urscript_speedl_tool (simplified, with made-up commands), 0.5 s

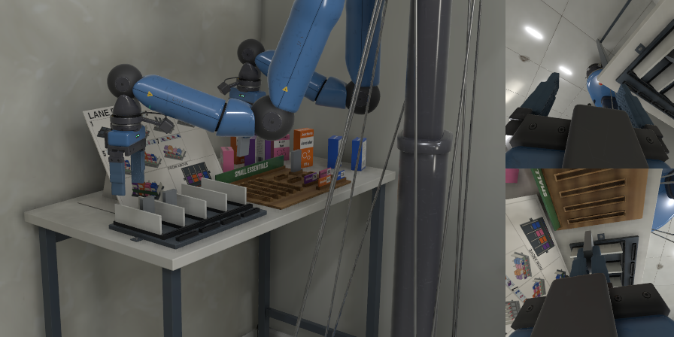R -21 453 2154, -8 100 4, 79 8 -61, 11. L -269 464 1663, 0 100 0, 26 0 97, 94. Base. Camera 640, 0 25 97, 100 0 0

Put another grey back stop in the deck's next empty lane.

right: speedl(in_tool([-0.261, -0.018, 0.008, -0.03, 0.04, -0.07]), a=5)
right: rq_move(239)
left: speedl(in_tool([0.000, 0.000, 0.000, 0.00, 0.00, 0.00]), a=5)
left: rq_move(0)
set_base([0.000, 0.000, 0.000])
